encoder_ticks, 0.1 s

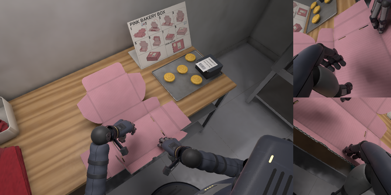R joints -4 17 -47 134 -16 -95 45, 328 -59 826, -5 3 -100, 100 2 -5, 96, tips 15 -12 123, 21 106 124, 4 107 125, -13 107 121, -28 104 102. L joints 30 20 -31 102 56 -85 -32, 491 61 876, 0 0 -100, -29 96 0, 38, tips 15 -20 124, 21 -73 125, 4 -73 125, -12 -74 122, -27 -77 109. Torso joints 712. Base. Camera 173 154 1728, 45 -29 -84, -54 -84 0
2004,2237,1515,3576,1867,972,2562,96,15,-12,123,21,106,124,4,107,125,-13,107,121,-28,104,102,2391,2278,1693,3212,2680,1080,1685,38,15,-20,124,21,-73,125,4,-73,125,-12,-74,122,-27,-77,109,712,0,0,2048

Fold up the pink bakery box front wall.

2003,2230,1512,3577,1862,959,2563,96,15,-12,123,21,106,124,4,105,126,-13,107,121,-28,104,102,2395,2273,1686,3201,2684,1082,1671,38,15,-20,124,21,-73,125,4,-73,125,-13,-74,122,-27,-77,109,712,0,0,2048
